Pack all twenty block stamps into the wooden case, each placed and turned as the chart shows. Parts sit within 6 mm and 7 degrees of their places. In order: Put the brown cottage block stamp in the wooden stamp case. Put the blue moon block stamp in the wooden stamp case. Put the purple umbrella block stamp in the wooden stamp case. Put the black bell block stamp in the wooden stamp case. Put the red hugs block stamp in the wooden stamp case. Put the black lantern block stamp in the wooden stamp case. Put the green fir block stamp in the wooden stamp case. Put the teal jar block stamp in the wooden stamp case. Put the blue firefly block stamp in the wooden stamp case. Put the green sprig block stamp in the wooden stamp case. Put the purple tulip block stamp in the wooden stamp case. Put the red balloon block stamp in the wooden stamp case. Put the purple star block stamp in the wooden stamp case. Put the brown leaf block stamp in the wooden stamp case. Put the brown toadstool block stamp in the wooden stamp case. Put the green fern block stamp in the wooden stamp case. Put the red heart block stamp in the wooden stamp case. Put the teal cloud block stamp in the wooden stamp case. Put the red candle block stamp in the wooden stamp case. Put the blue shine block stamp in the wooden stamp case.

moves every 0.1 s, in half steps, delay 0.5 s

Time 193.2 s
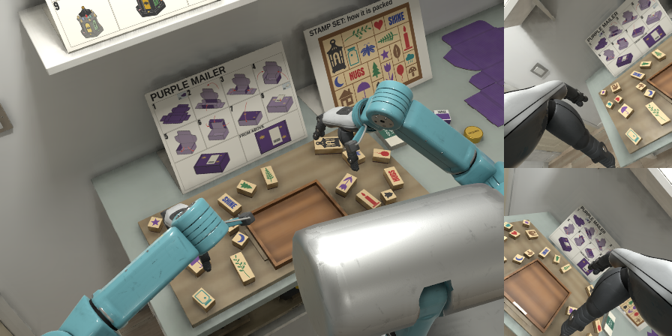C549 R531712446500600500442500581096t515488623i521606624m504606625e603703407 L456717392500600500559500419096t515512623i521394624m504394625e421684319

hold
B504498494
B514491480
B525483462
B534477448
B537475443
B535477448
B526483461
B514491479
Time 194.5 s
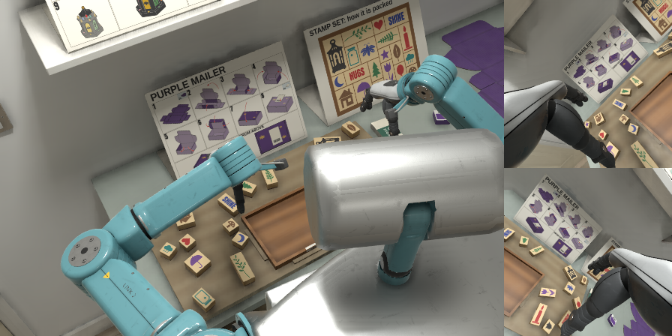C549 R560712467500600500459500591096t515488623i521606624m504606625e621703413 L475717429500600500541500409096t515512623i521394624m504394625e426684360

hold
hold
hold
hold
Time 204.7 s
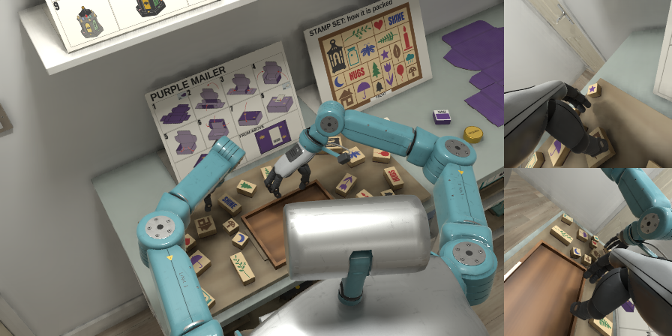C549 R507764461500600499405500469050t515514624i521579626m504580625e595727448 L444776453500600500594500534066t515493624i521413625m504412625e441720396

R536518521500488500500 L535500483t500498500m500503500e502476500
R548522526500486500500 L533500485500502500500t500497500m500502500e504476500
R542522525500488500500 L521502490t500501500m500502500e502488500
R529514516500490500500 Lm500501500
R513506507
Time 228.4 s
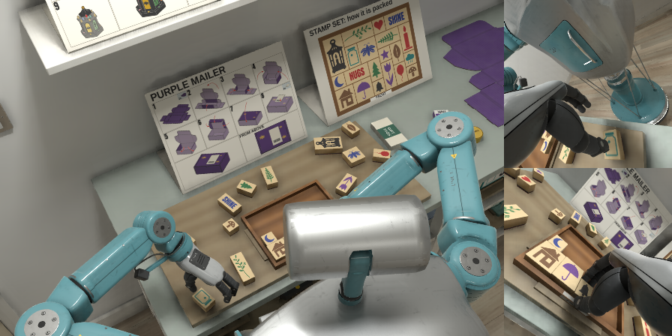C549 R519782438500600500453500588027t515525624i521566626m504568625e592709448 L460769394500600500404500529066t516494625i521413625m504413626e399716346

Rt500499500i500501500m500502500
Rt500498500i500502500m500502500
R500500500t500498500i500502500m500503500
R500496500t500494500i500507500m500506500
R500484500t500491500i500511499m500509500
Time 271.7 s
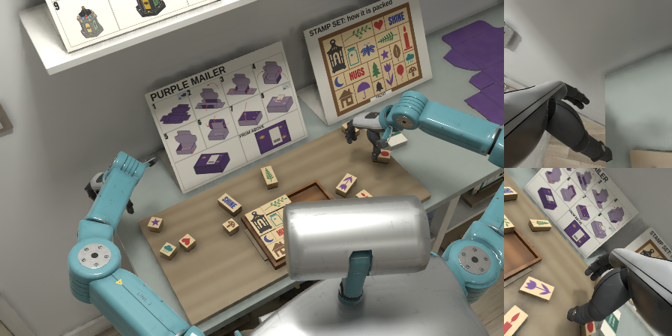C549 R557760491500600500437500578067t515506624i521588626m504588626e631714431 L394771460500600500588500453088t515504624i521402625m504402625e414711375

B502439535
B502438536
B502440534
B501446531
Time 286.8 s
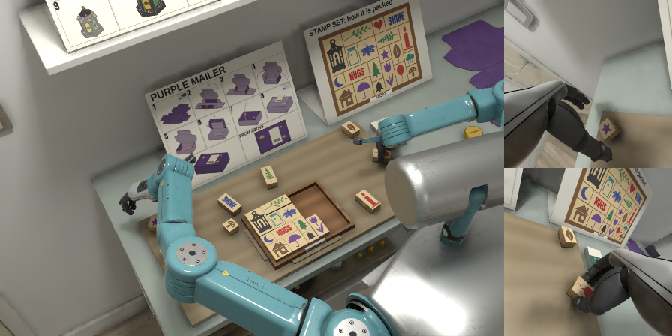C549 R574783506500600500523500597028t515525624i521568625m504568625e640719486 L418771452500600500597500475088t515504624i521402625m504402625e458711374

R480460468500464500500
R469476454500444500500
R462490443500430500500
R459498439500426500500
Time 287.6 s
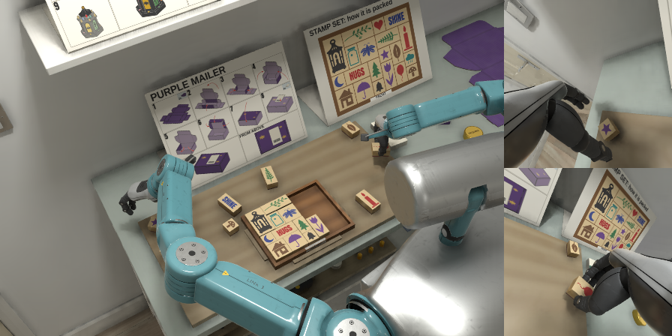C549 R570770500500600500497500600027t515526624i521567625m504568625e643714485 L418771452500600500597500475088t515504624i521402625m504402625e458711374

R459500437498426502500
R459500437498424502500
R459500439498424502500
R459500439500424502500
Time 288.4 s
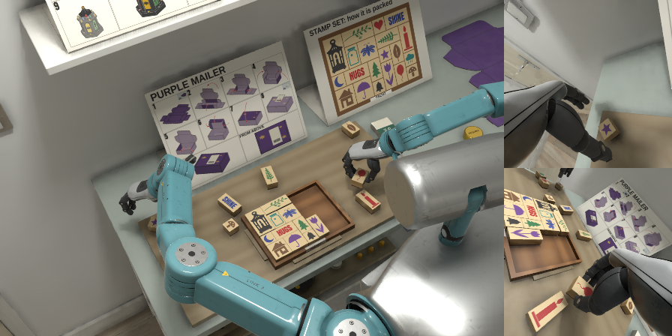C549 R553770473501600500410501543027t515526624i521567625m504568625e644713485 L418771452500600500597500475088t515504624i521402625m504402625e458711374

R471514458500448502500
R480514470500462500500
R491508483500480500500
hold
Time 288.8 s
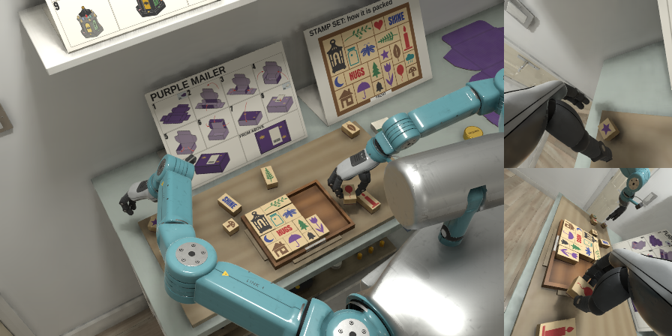C549 R544770460501600500401501490027t515526624i521567625m504568625e636711487 L418771452500600500597500475088t515504624i521402625m504402625e458711374

R500500500
hold
hold
hold
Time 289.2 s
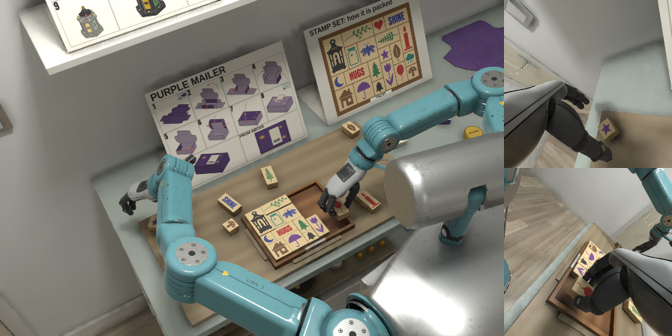C549 R538773451500600500412500453027t515526624i521567625m504568625e625713488 L418771452500600500597500475088t515504624i521402625m504402625e458711374

R500516500 L504530504t500495500i500505500m500505500
R500532500500500498500 L505554510t500489500i500511500m500511500
R500536500 L503546508t500489500i500511500m500512500
R500530498 L502518504502500500500t500490500i500511500m500512500
R502522496e496502500 Lt500490500i500511500m500512500
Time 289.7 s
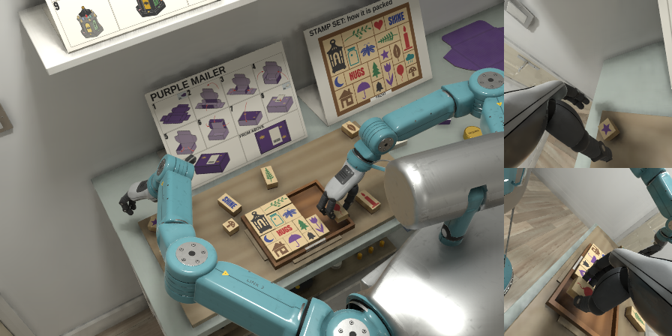C549 R537773450500600500413500451027t515526624i521567625m504568625e624714488 L418771452500600500597500475088t515504624i521402625m504402625e458711374

R504516496e498500500 Lt500490500i500511500m500511500
L500502500t500491500i500505500m500505500
Lt500498500i500504500m500504500
L500502500t500497500
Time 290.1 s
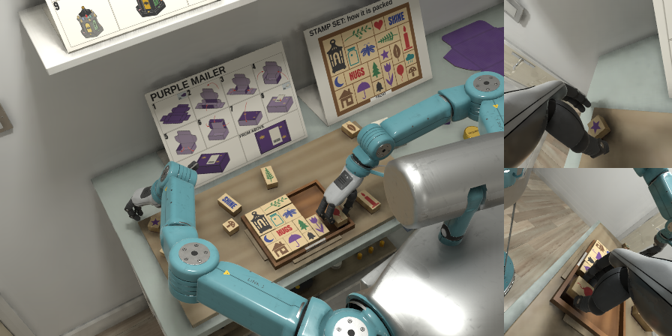C549 R537779450501600500413501450027t515526624i521567625m504568625e623716488 L419779453500600500597500475067t515494625i521413626m504413625e459715376

L498506500i500503500
L500516500t501493499i500505499m500503499
L500524500t500499500i500501500m500500499
L500518500i500498500m500499500
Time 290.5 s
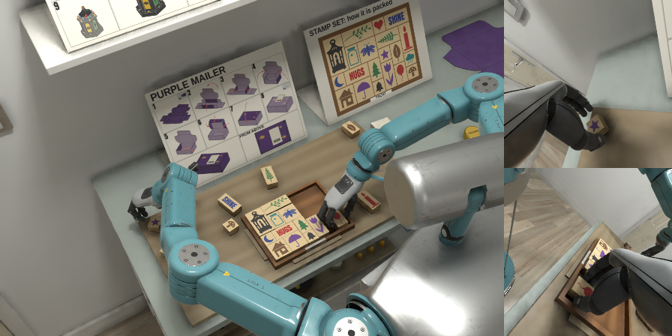C549 R538782450501600500413501451027t516526624i521567625m504568625e623717488 L419779453500600500597500475045t515483625i521423626m504424625e459716376

Li500497500
Lt500501500
hold
Rt500508499i500495499m501498500 Lt500496500i500502500m500503500
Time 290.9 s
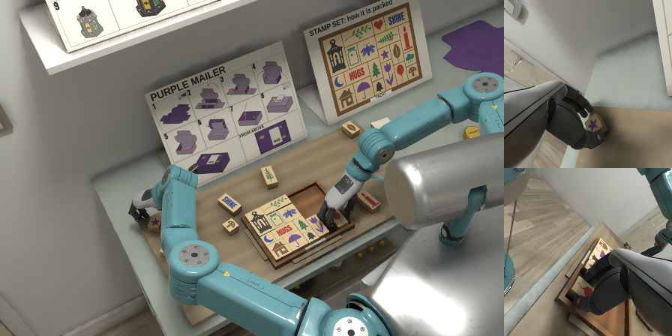C549 R538782450501600500413501451027t516526624i521567625m504568625e623717488 L419781453500600500597500475038t515480624i521428625m504427625e459717376

Rt500503500i500498500m500499500 Lt500494500i500504500m500505500
R500500500498500502500t500499500i500501500m500501500 Li500504500m500505500
Rt500499500i500501500 Lt500495500i500504500m500505500
R502500500498500506500t500498500i500502500m500502500 Lt500495500i500504500m500505500
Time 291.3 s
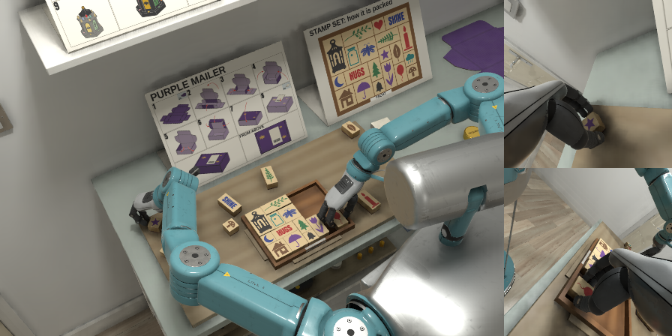C549 R538782450501600500413501451027t516526624i521567625m504568625e623717488 L419783453500600500597500475041t515481625i521425625m504425625e459718376

R506496502484500529500t500497500i500502500m500503500 Lt500495500i500504500m500505500
R512490503470500554500t500493500i500506500m500506500 Lt500500499i500504500m500499500
R504490506477502544500t500490500i500509500m500509500 Lt500495499i500501500m500501500
R486494505493502515500t500489500 Lt500491498i500503499m500502499
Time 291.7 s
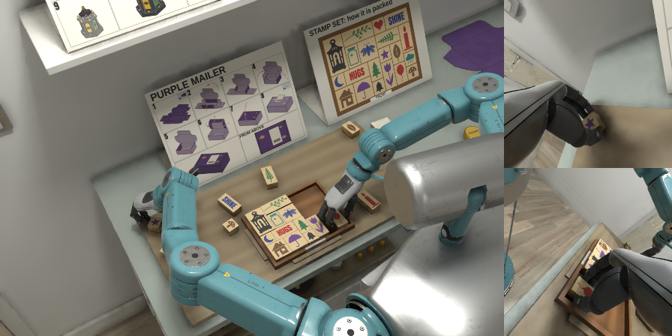C549 R538781450500600499413500451029t515525625i521569626m504569625e623717488 L419783453500600500597500475032t515476625i521429625m504430625e459718376

R472498496t499489500 Lt501487497i500505498m500504498
R473500488502500498500t499492500
R477498484t500499500e467488506 Li500506499m500505499
R481498484t500503500
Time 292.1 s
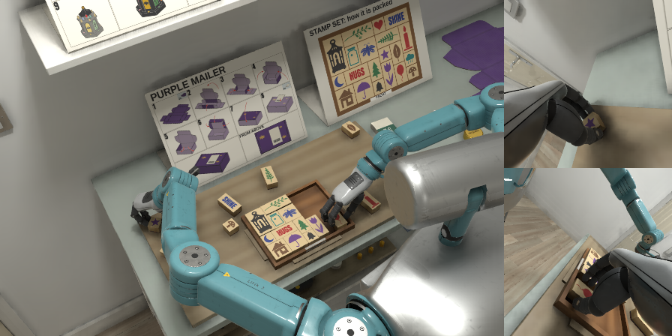C549 R538780450476596486416472453036t515523624i521573626m504573625e634724487 L419783453500600500597500475029t515476625i521432625m504431626e459718376

R485500489
R490500493
R500500500
R508498505
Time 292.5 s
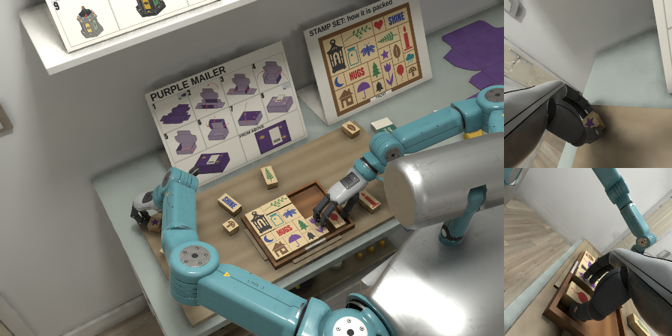C549 R533779448474596486417471453053t515511624i521579626m504579625e633726487 L419783453500600500597500475027t515473624i521431625m504431625e459718376

R510488505505500490500
R506474502510500479500
R503466510512508473500 L500486500
R504466522512524473500 L500466500
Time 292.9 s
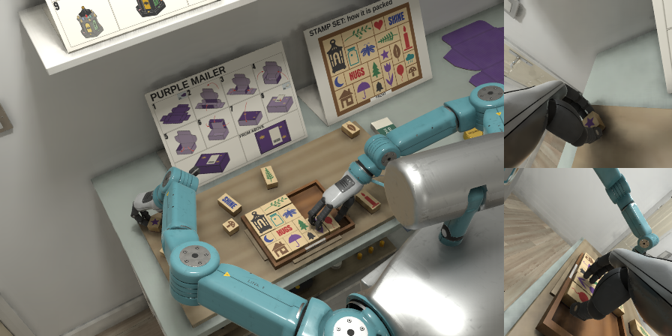C549 R531779446474596486417471453050t515514624i521579626m504579625e629725488 L419783453500600500597500475027t516473624i521431625m504432626e459718376

R509476541510542477500 L510448501
R514490557508558479500 L522442502500504500500e497464492
R517498568505570484500 L552454504498512500500e495466484
R518500574502576494500 L586474509498520500500e495472484
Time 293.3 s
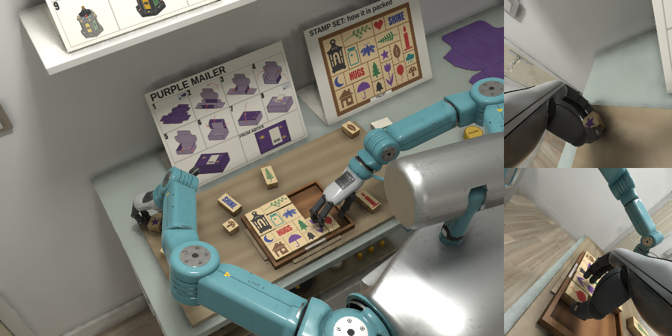C549 R532776447484598490414481452050t515514624i521579626m504579625e628721488 L419783453500600500597500475027t516473624i521431625m504432626e459718376

R520500576500578500500 L612490511500526500500e495482486
R520500576500578500500 L623496512500528500500e499486492
R518500576500578500500 L626500510500530500500e504488504
R518500576500578500500 L625502512498530498500e507488511
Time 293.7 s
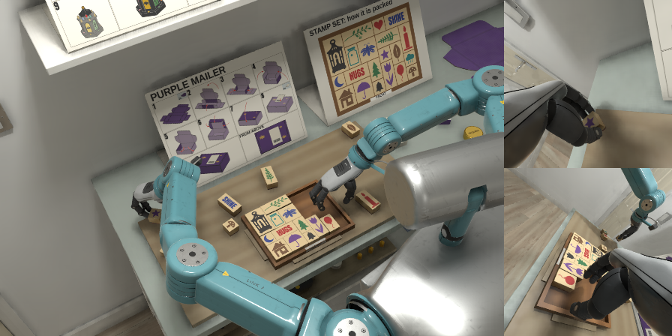C549 R535772458499600499401499483050t515514624i521579626m504579625e626712488 L422772453500600500596500473027t516473624i521431625m504432626e458713375

R520500576500580500500 L627502512498530498500
R520502576502578498500 L629502512498530498500
R520502576502578498500e472496502 L625500512500530498500
R520500576500578500500e468494502 L625500512500530498500
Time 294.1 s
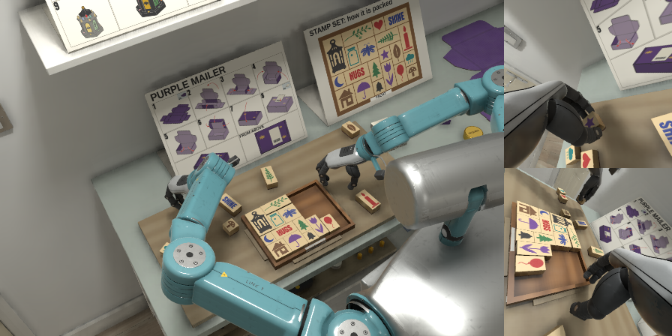C549 R540772473500600500408500539050t515514624i521579626m504579625e631712487 L446770455499600500589501455027t516473624i521431625m504432626e457708372

R520500576500578500500 L625500512500530500500e531492546
R520502576500578498500 L625502512500530500500e536492551
R518502576500578498500 L621504511500528498500e540494551
R518502576500578498500 L614510509498526498500
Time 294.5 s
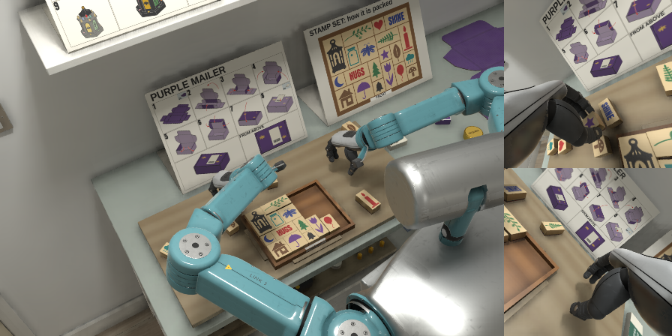C549 R544772490500600500443500582050t515514624i521579626m504579625e629713488 L473770457500600500577500437027t516473624i521431625m504432626e459707376

R518502576500578500500 L592514507498522500500
R520504574500576500500 L568516505500516500500
R519508572500574498500 L540512505
R517510568502568498500 L516506503500504498500
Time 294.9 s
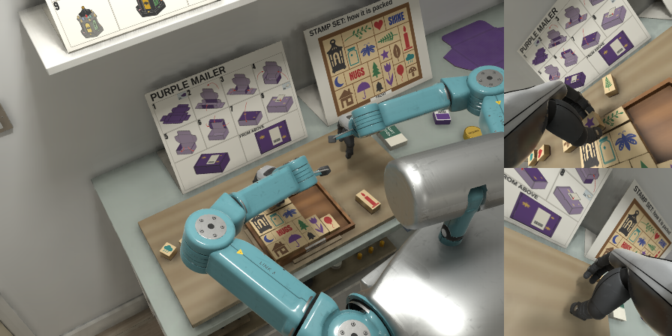C549 R548772506500600500497500600050t515514624i521579626m504579625e623712488 L499770460499600500562501421027t516473624i521431625m504432626e466705385

R514516555502556500500 L502502500
R511520541502542500500
R506516523502524500500 Lt500490498i499507498m501505498
R501506508
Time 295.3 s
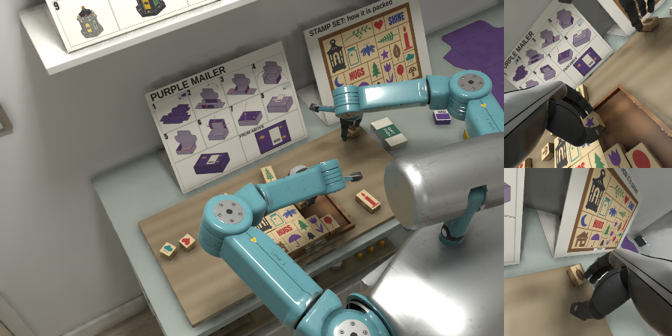C549 R553772522500600499552501586050t515514624i521579626m504579625e613714487 L517773461499600500550500414027t516473624i521431625m504432626e473707394

Re496492500
R500500500500500500500
hold
hold
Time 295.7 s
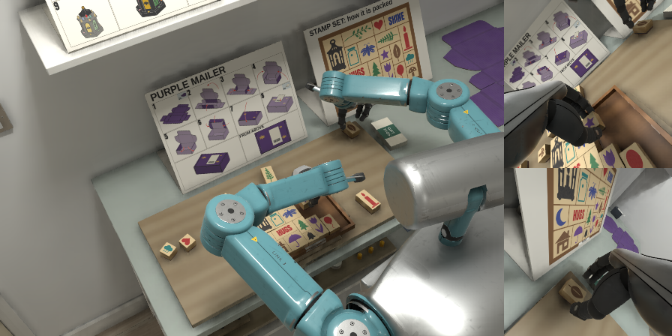C549 R556776533500600499580500560050t515514624i521579626m504579625e601718485 L518773461500600500550500413027t516473624i521431625m504432626e474707395

hold
R500512502t500504500i500496500m500496500 L498516502500502502500
R498526502t500505500i500495500m500495500 L498530502500504502500
R498532500t500505500i500494500m500495500 L496534500500504502500
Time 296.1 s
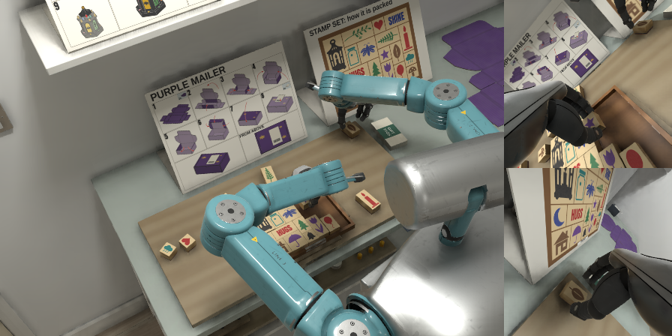C549 R556776533500600500581500559050t515514624i521579626m504579625e599718485 L518773461500600500550500413027t515474625i521432625m505432625e474707395

R500528500t500504500i500494500m500495500 L492530497
R500516500t500504500i500494500m500495500 L494524496
R500508500t500504500i500494500m500495500 L498516498
Rt500504500i500494500m500495500
Rt500505500i500494500m500495500
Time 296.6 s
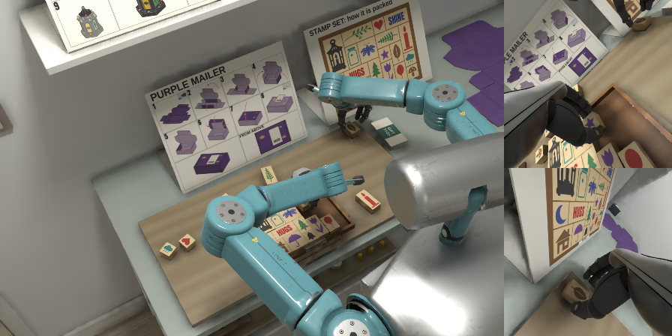C549 R556779533500600500581500559045t515517624i521576626m504576625e599720484 L518776461499600499548500412027t515474625i521432625m505432625e474709396

Rt500505500i500496500m500495500
Rt500500499i500499500m500495500
Rt500504499i500496499m500499499 Lt500492498i500504499m500503499
Rt500509498i500493498m500499499 Lt500497500i500501500m500501500
